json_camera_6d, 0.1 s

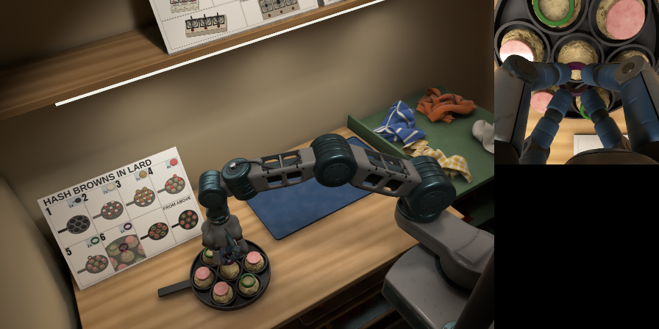R -57 254 1125, 10 75 66, -95 -12 28, 21, tips 0 -21 158, 19 0 158, 0 20 158, -20 0 158. Base. Camera 1024, -9 -75 -66
{"arm": {"position": [-0.057, 0.254, 1.125], "rotation": [-0.292, 0.654, -0.698, -0.952, -0.125, 0.281], "gripper": 0.021, "thumb": [0.000, -0.021, 0.158], "index": [0.019, 0.000, 0.158], "middle": [0.000, 0.020, 0.158], "ring": [-0.020, 0.000, 0.158]}, "base": [0.000, 0.000, 0.000]}

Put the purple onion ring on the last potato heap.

{"arm": {"position": [-0.057, 0.264, 1.133], "rotation": [-0.292, 0.654, -0.698, -0.952, -0.125, 0.281], "gripper": 0.007, "thumb": [0.000, -0.014, 0.155], "index": [0.010, 0.000, 0.154], "middle": [0.000, 0.012, 0.154], "ring": [-0.011, 0.000, 0.154]}, "base": [0.000, 0.000, 0.000]}
